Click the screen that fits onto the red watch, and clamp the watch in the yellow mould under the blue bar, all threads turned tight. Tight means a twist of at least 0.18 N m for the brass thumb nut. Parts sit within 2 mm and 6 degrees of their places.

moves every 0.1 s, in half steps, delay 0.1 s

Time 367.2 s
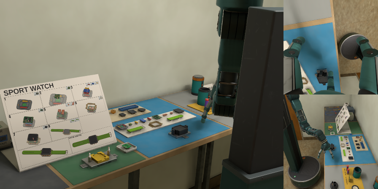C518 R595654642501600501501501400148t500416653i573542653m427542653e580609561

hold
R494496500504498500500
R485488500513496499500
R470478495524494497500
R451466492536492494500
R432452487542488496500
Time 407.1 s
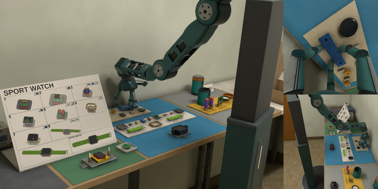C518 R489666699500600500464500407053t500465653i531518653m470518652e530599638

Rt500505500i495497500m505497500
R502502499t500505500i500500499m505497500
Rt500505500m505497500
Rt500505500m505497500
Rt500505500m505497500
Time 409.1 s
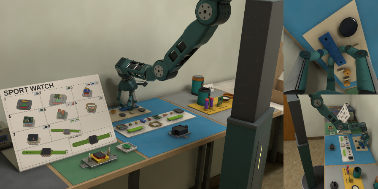C518 R489666699500600500464500407028t500482651i529517652m486508652e530599638

hold
R500496500
R500492500
R500484494502504504500
R498476484502508506500
R498472462505520511500
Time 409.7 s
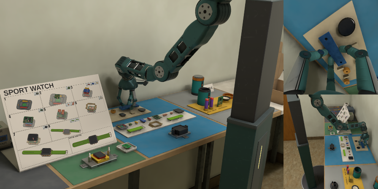C518 R489664698498600501462500407028t500483650i529517652m486508652e531600637

R499470440506532521500
R500470414508542531500
R500472392507550538500
R503474380504554542500
R504476377499552546500
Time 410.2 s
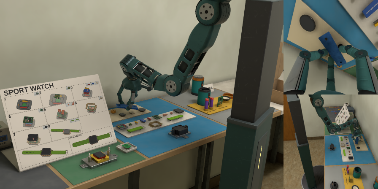C518 R488656676474596512432491427028t500483650i530517652m486508652e542610621

R505478375493546546500
R505480375486542545500
R505484375479538543500
R504490377473536539500
R503492380465534536500
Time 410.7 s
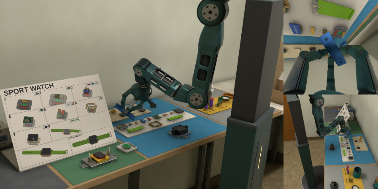C518 R489650642444580520420454463028t500483650i530517652m486508652e564617604

R500494382459534532500
R497496385457536526500
R493496391454536519500
R488498397451538511500
R484500403450540505500
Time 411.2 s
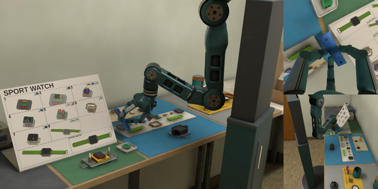C518 R489648611432572514429430513028t500483650i530517652m486508652e577617601

R477500410452544500500
R473502416454546493500
R468504420456550488500
R464506426459554484500
R463506429462556481500
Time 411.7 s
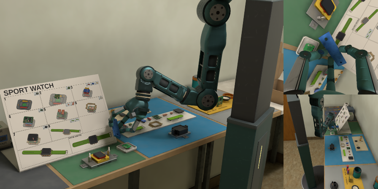C518 R483649588442581512445450568028t500483650i530517652m486508652e569617602

R462508433462560476500
R464508437465562473500
R465508441469564472500
R466510443472564468500
R469512446474562467500
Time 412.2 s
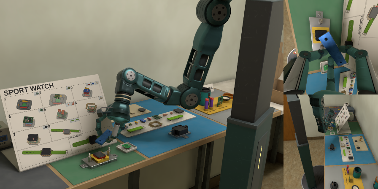C518 R474652570472595511489485598028t500483650i530517652m486508652e551615597

R472510453477558470500
R479508463481548475500
R485504474488536481500
R491502484493522488500
R497502493496510495500
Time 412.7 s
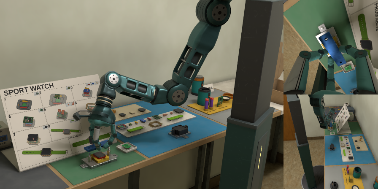C518 R469654559499600502531499595028t500483650i530517652m486508652e537611593

hold
hold
hold
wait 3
R504502498
R508506499
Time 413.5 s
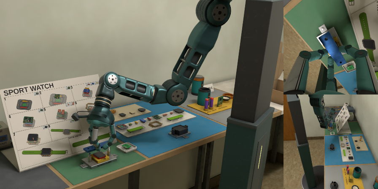C518 R469654559500600500534500594028t500483650i530517652m486508652e537610593

R508512499
R506516500
R504520500
R502520499
R500516500
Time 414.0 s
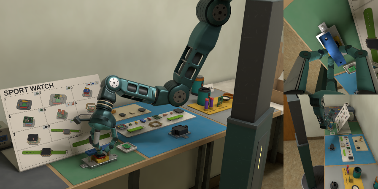C518 R470658558500600500534500594028t500483650i530517652m487508652e539611593

R500510500
hold
Rt500501500
hold
hold
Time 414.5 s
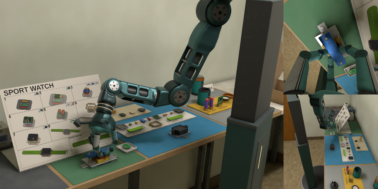C518 R470660558500600500534500594028t500483650i530517652m487508652e539611593

hold
R500502500i495497499m504498499
Rt500500499i499500500m501500500
Rt500499500i501500500m499500500
Rt500498500i501501500m499501499
Rt500497501i501501500m498501500
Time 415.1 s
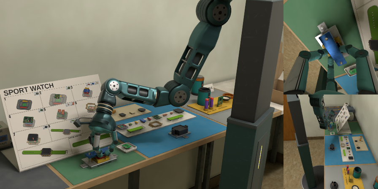C518 R470661558500600500534500594031t500482650i532518653m486508652e539611593

Rt500496500i502501500m497502500
Rt500488501i507504500m487508500
Rt500488501m484509500
Rt500490502i503502500m489507501
Rt500495501i499499500
R500498500i497498500
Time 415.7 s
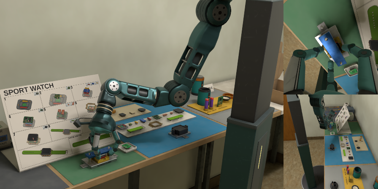C518 R470661558500600500534500594057t500467652i538522653m471517652e539611593

Ri496498500
R501494502i496498500
R501486502501500502500i496498500
R503478507502494506500t500505500i496497500m505497500
R507474517504484509500i492495500
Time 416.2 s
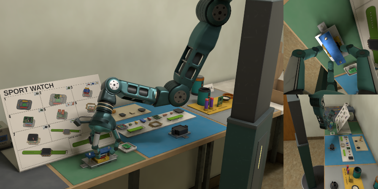C518 R470659559500600501534500594054t500466652i533519653m470517653e539611593

R512474530509470516500t500505500i490494500m505497500
R517476543513456523500t500505500i495497500m505497500
R522480554518448527500t500502500m502499499
R527486560519442531500t500504499i495497498m506497498
R529490566524440531500t500502500i497499500m502499500
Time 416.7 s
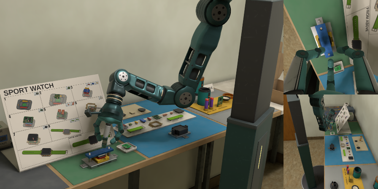C518 R473652568480598507502493600037t500474652i524514653m477513653e547614597

R528492569527440530500t500502499i496498499m503498499
R527494567528442527500t500505498i493496497m507496497
R525498567531444522500t500500501i501500500m499501500
R526502569533446519500
R524506570537448517500
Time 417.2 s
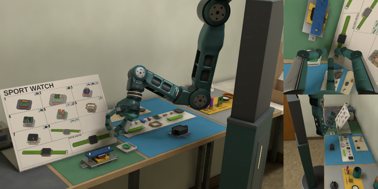C518 R480650587450586509455465582025t500478651i518510651m483510650e563617601

R523506573538450515500t500499500m498501501
R521506573541452509500
R514508572541454505500
R508508572541454501500
R504510574542454496500
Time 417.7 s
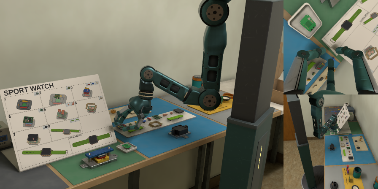C518 R486651607435575510432437536033t500475652i521512652m478513652e574617601

R498510576541452494500
R494508576539450491500
R490506575538450487500
R482504574537448485500
R480504573534446484500
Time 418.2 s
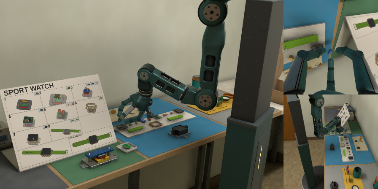C518 R485654629437577506424441472033t500475652i521512652m478513652e568617602

R480504573532442483500
R477502572531440481500
R478502569529438480500
R478502567526436479500
R479502565523434478500
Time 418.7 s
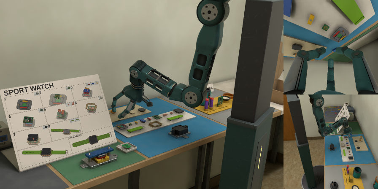C518 R481655647449586498444465425033t500475652i521512652m478513652e558616607

R478500563523434476500
R480502562521432477500
R482502561520432475500
R483502559520434475500
R483502559519432477500
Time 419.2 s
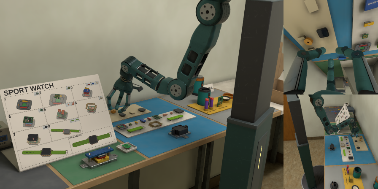C518 R476656664474596491498490401033t500475652i521512652m478513652e545612617

R485504554517436478500
R486504546516444481500
R489502537514456486500
R493502526510470492500
R497502514507484495500
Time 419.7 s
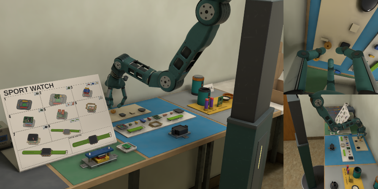C518 R472657678497600498550499413033t500475652i521512652m478513652e536607626

R498500505
R500500500500498500500
hold
hold
hold
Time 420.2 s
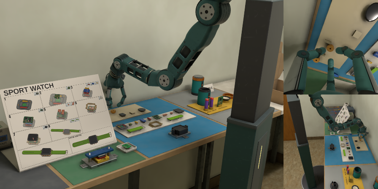C518 R472657680500600500556500417033t500475652i521512652m478513652e535606627

R501506502
R499516503
R499522503
R501526502
R501524502
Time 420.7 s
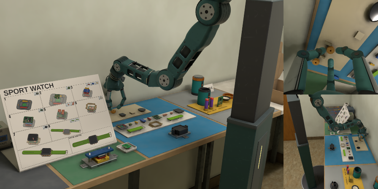C518 R472661681500600500556500417033t500475652i521512652m478513652e535606627

R501522502
R500516500
R500510500
hold
hold
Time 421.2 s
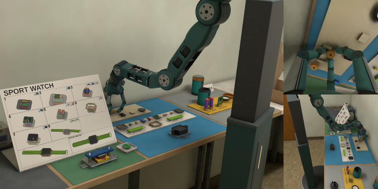C518 R472666681500600500556500417033t500475652i521512652m478513652e535606627

Rt500503500i498499500m502499500
Rt500505500i496498500m504498500
Rt500505500
Rt500505500i496498500m504498500
Rt500505500i496498500m504498500
Rt500501500i499500500m501500500
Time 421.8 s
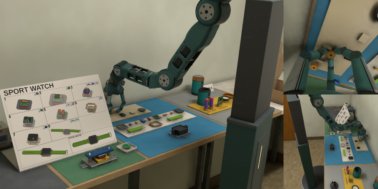C518 R472666681500600500556500417024t500480653i518510652m482511652e535606627

Rt500504497i495497497m506497497
Rt500508495i490494494m511494494
Rt500511495i487492493m514492493
hold
hold
